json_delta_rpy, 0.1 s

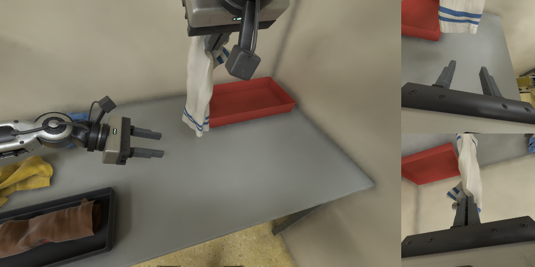R 432 -21 370, 68 18 -71, -25 97 0, 3. L 394 113 129, 22 -84 -50, -97 -25 -1, 50. Base. Head 0 49. Camera 118 0 487, 66 0 -75, 0 -100 0

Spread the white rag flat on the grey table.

{"right": {"grip": 0.03}, "left": {"position": {"x": 3.9, "y": -6.3, "z": -2.9}, "rotation": {"roll": -2.9, "pitch": -0.6, "yaw": 0.2}}}
